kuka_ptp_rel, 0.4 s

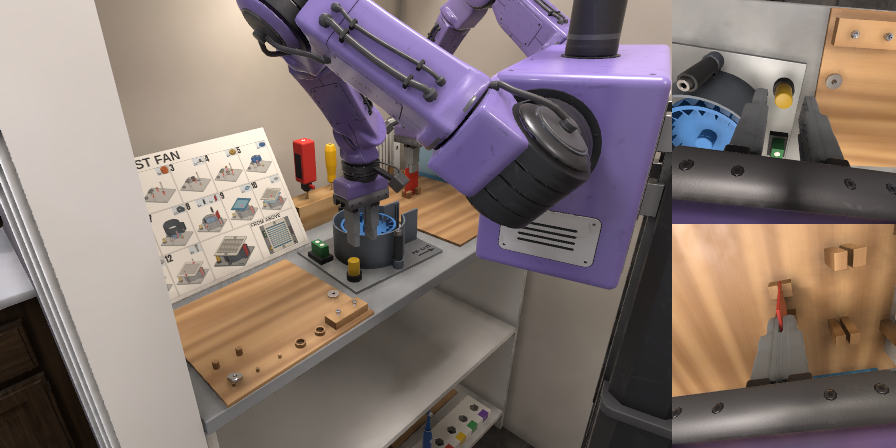R joints 136 16 -18 96 13 -44 92, 491 -431 94, 0 0 -100, 96 -26 0, 2. L joints 129 14 48 118 -48 -58 73, 381 37 118, 0 -1 -100, 37 93 0, 32. Torso joints 803. Base. Camera -16 702 522, 51 -74 -44, -84 -55 -5

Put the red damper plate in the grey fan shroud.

R: PTP_REL {A1 -0.09, A2 0.09, A3 0.00, A4 -0.13, A5 0.01, A6 -0.05, A7 -0.04}
R: GRIP(0.0)
L: PTP_REL {A1 -3.28, A2 4.55, A3 -6.03, A4 -0.69, A5 -6.80, A6 3.22, A7 -5.29}
